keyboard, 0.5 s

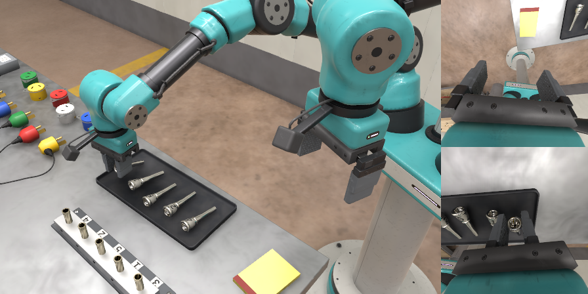R -230 632 706, -1 100 -3, -83 1 56, 27. L 153 376 420, 0 100 0, -46 0 89, 94. Camera 681, 0 63 78, 100 0 0

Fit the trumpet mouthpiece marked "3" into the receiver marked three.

R> r3 x10
